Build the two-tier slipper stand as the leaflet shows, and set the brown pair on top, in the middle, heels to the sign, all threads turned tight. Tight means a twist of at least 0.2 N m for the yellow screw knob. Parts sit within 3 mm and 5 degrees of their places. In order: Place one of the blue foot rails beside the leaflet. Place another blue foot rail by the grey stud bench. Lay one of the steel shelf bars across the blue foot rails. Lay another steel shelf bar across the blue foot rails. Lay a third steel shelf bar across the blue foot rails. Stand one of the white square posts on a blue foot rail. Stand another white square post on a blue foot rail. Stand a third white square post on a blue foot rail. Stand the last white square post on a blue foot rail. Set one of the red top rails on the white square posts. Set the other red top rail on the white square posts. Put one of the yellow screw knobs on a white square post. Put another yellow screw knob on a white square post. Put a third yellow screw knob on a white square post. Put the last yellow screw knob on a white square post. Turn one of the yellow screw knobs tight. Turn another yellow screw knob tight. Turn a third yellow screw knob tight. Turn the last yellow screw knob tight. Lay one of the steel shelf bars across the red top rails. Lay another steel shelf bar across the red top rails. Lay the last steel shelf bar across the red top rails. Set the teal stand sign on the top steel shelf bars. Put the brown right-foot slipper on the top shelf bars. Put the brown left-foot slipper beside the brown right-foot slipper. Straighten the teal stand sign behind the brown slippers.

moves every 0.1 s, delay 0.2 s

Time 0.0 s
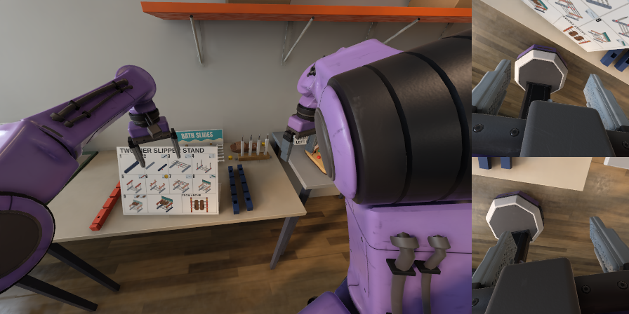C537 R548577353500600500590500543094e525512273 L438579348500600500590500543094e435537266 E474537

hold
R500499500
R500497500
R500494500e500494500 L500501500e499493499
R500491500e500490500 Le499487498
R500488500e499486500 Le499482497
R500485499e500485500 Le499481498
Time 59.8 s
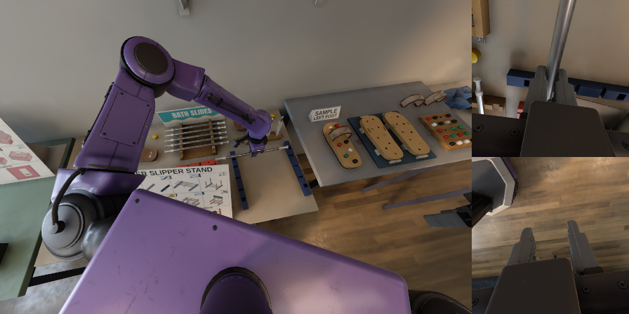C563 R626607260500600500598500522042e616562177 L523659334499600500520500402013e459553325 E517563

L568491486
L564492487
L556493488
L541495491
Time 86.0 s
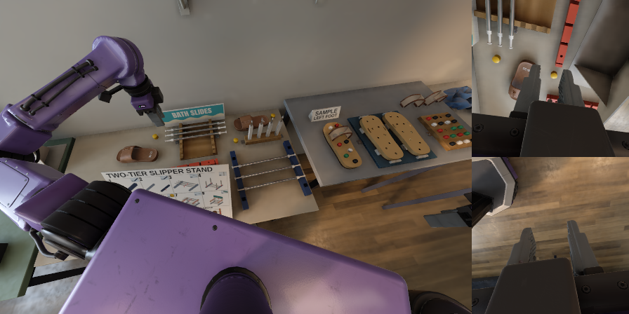C563 R626607260500600500598500522042e616562177 L431609341500600500522500402026e373573284 E517563

R499500501 L499500499 B500500546
R498499502 B500500557
L497501500 B500500560
B500500556
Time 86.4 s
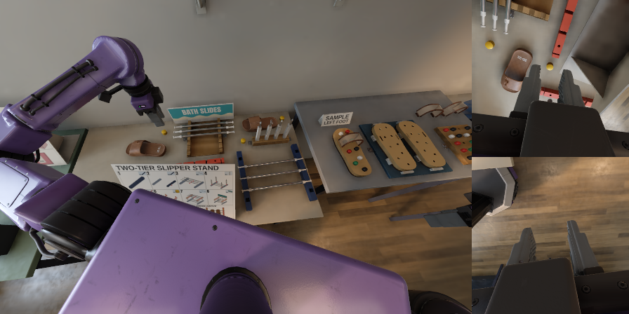C563 R625607260500600500598500522042e615562177 L431609341500600500522500402026e372573284 E517563

B500500545
L501499499 B500500527
hold
R501501498 L502499500
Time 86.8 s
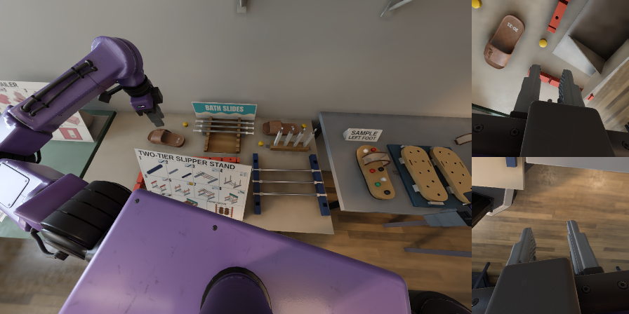C563 R626607260500600500598500522042e616562177 L431610341500600500522500402026e373573283 E517563

hold
R501500499
hold
hold
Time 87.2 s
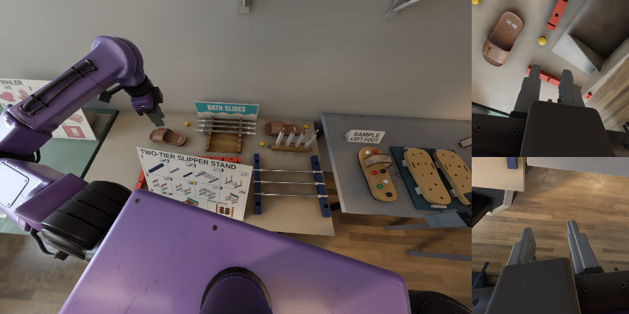C563 R625607260500600500598500522042e615562177 L431609341500600500522500402026e372573284 E517563

hold
R500500500
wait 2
R494502509500497500492
R488504519500493500500
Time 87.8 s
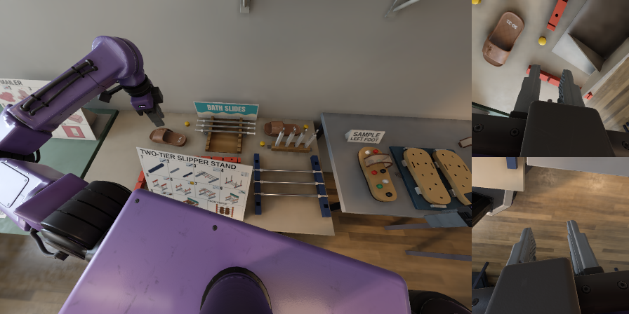C563 R626607260500600500598500522042e616562177 L431609341500600500522500402026e372573284 E517563

R480506533500488500500
R474508543500485500500
R469510551500482500500
R466511554500481500500
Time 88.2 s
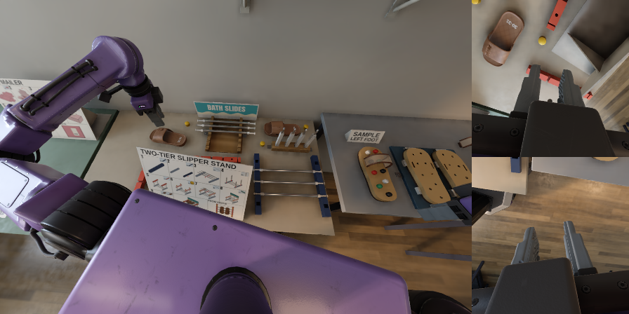C563 R620609269500600500594500533034e621564186 L431609341500600500522500402026e373573284 E517563

R466511555500481500500
R465512555501481500500
R465512555501480500500
R465512556501480500500
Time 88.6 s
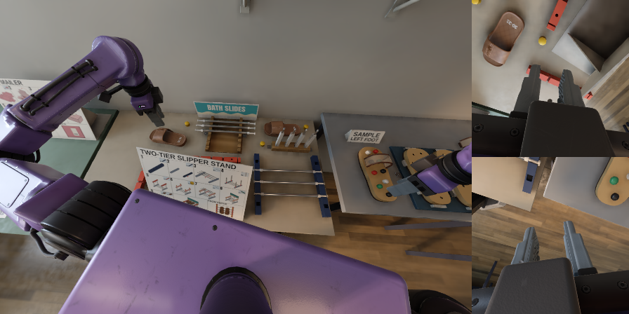C563 R610612285500600499586500551034e629569207 L431609341500600500522500402026e373573284 E517563

R466512556501480500500
R466513556501480500500e492518567
R466513555501480500500e487519564
R465514555501480500500e482519562
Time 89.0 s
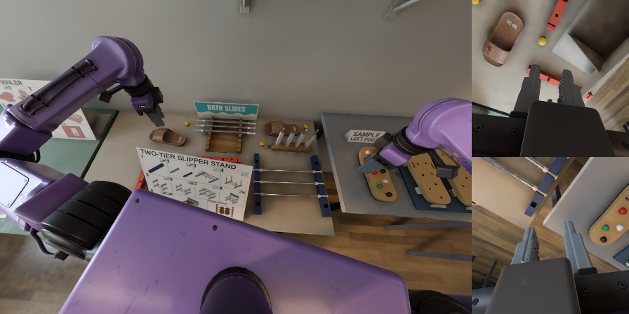C563 R598616304500600499572500570034e630575231 L431609341500600500522500402026e373573284 E517563

R466514555501481500500e477517560
R466515555501481500500e473516557
R466516555501480500500e468516555
R466517554501480500500e464516552
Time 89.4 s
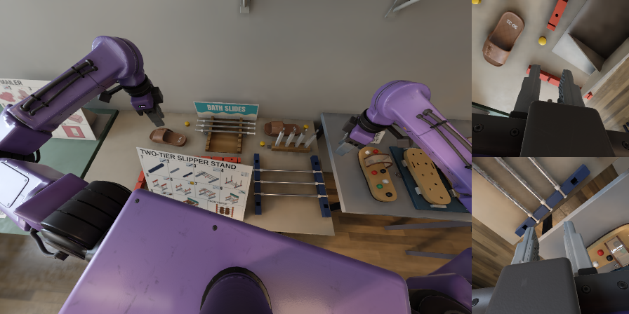C563 R585622326500600499551501586034e622581252 L431609341500600500522500402026e373573284 E517563

R467518554501480500500e460514549
R468520554501480500500e456514545
R468523552501480500500e452514542
R470526549501481500500e450514537
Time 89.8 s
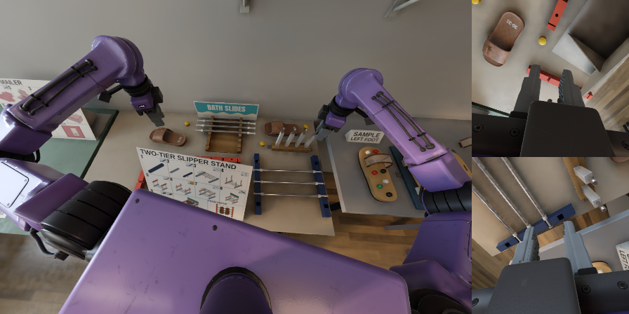C563 R575627342500600499532501595034e609585270 L431609341500600500522500402026e373573284 E517563

R478530537501485500500
R487531524501489500500
R495524511
hold
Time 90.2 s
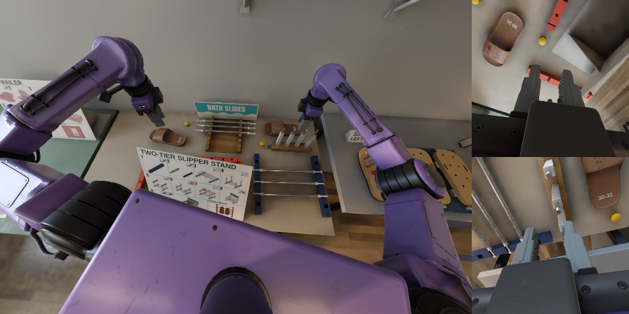C563 R565636357500600499512502599034e594590280 L431610341500600500522500402026e373573283 E517563

R501504501
hold
hold
hold
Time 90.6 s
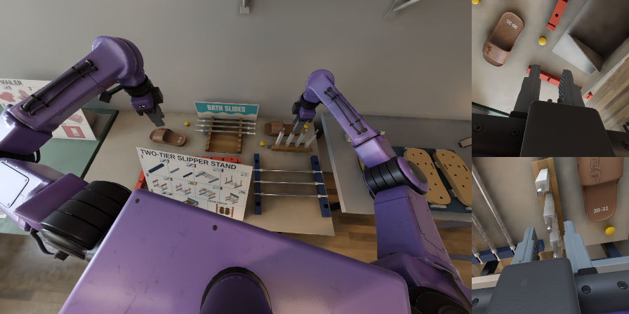C563 R564641359500600499508501600034e593591281 L431609341500600500522500402026e372573284 E517563

hold
R501500499
R502500499
hold
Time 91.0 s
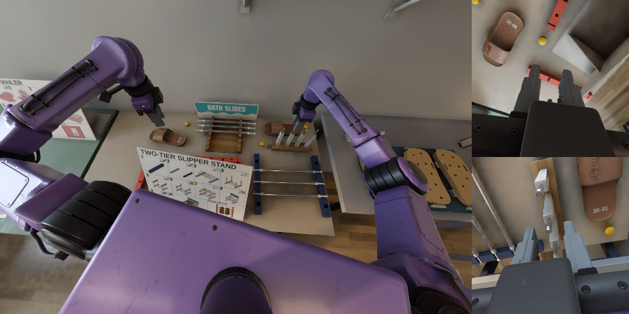C563 R564641359500600500509500600034e593591280 L431610341500600500522500402026e373573284 E517563

hold
hold
R500514499501499500500
R501529498501498500500e499515495
R501543497e495522495
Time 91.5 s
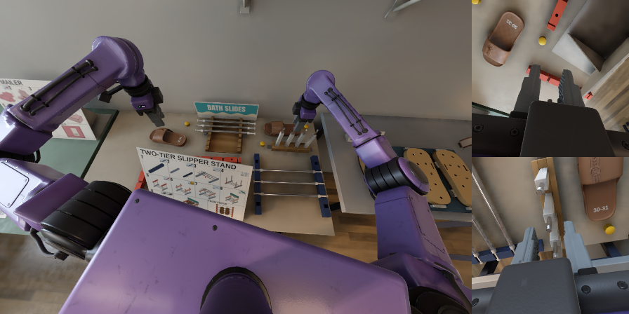C563 R565642359500600500508500600034e593591280 L431610341500600500522500402026e373573284 E517563

R501547499e492521496
R500543499e491518498
R500535500
R500522500
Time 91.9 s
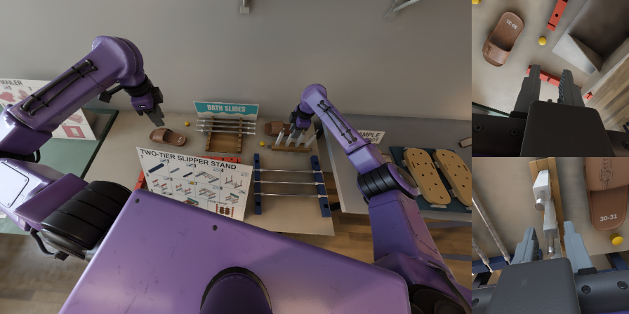C563 R565657358500600500507500600034e591598279 L431609341500600500522500402026e372573284 E517563

hold
R500503499
hold
hold
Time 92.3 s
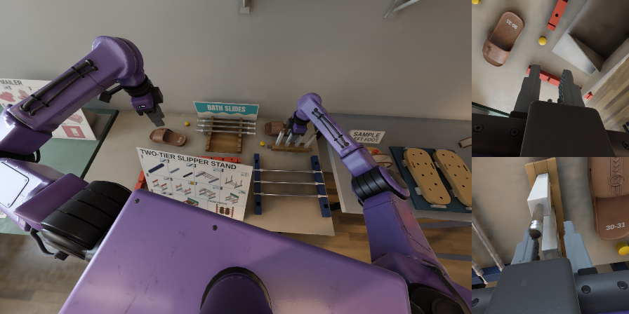C563 R565662358500600500507500600034e590600278 L431609341500600500522500402026e373573284 E517563

hold
R500500500500500500466
hold
hold
hold
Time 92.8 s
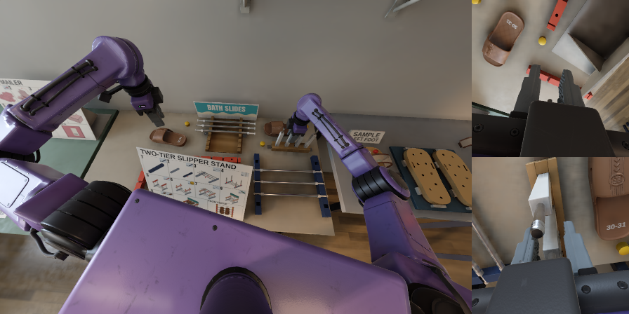C563 R565662358500600500507500600016e590600278 L431609341500600500522500402026e373573284 E517563

R500493500
R500482500
R499471493
R498464481e522492490
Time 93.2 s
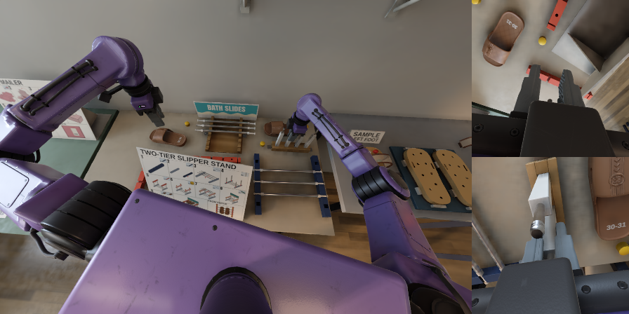C563 R565661358500600500507500600015e591599278 L431609341500600500522500402026e373573284 E517563

R498465464499499500500e532496480
R500474447e539499470
R507484438499499500500e544500461
R517493436499498500500e545498454
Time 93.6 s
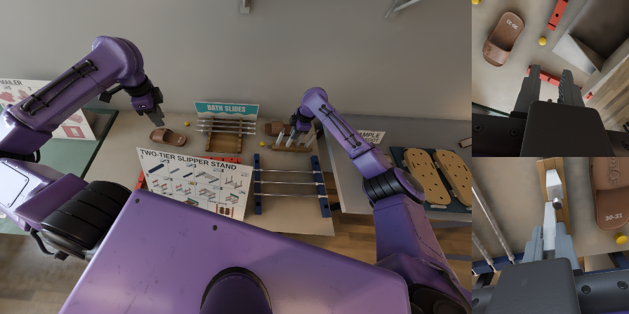C563 R564650351500600501506499600015e601597272 L431610341500600500522500402026e373573283 E517563

R531499445e540497453
R547502460e534496454
R558504479499499501500e525496463
R565505497499499500500e516496474
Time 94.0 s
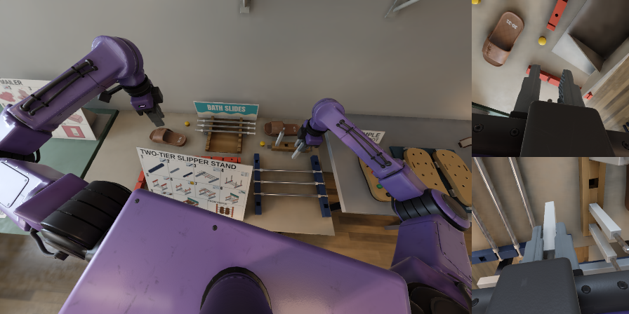C563 R571647331500600501504499600015e615597257 L431609341500600500522500402026e373573284 E517563

R562506509499499500500e508497487
R554505514e502499496
R538504513
R521502508
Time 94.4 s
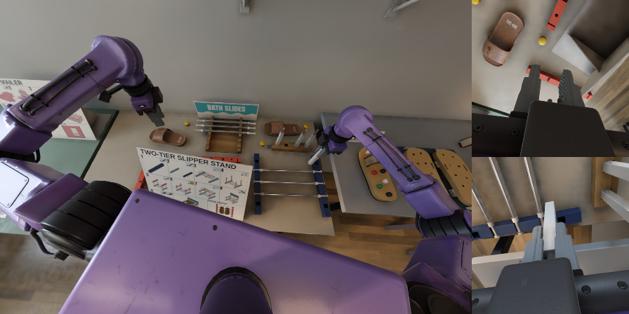C563 R594649330499600500503500600015e619596250 L431609341500600500522500402026e372573284 E517563

hold
hold
hold
hold
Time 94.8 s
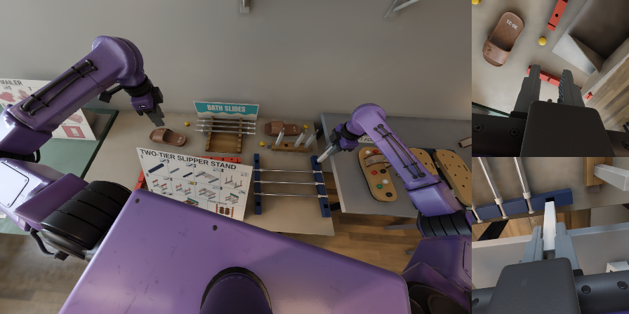C563 R599650332500600500503500600015e619596251 L431609341500600500522500402026e373573284 E517563

R500510500
R500519500
R500522500
R500518500
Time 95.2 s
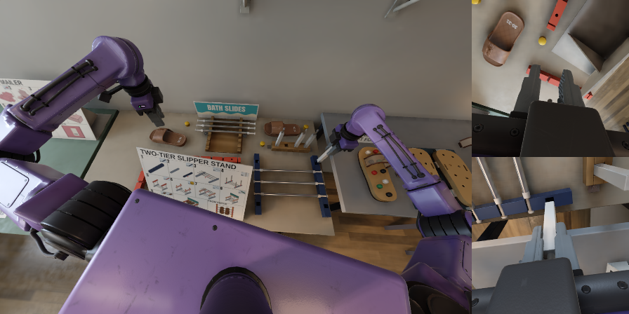C563 R599653332500600500503500600015e618597251 L431609341500600500522500402026e373573284 E517563

R500511500
hold
R500501500
hold
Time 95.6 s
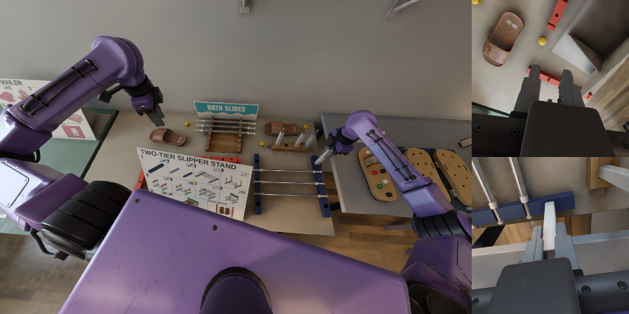C563 R599658332500600500503500600015e618598251 L431609341500600500522500402026e373573284 E517563

hold
R500504500
R500508500
R500511500
R500510500
R500507500
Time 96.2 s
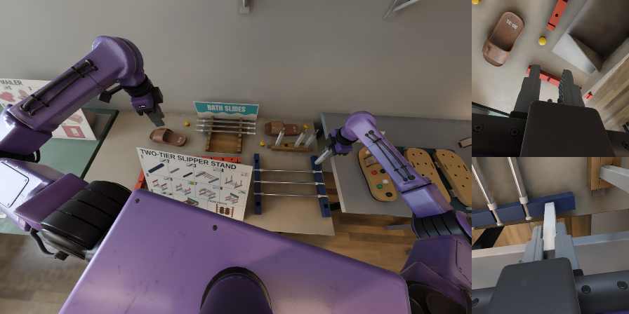C563 R600659332500600500503500600015e617599251 L431609341500600500522500402026e373573284 E517563

hold
hold
hold
hold
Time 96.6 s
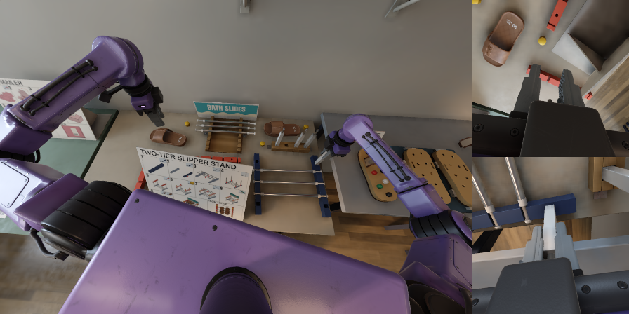C563 R600661333500600500503500600015e617599251 L431609341500600500522500402026e373573284 E517563

R500501499500500500516
Re499504499
hold
hold
R500497501
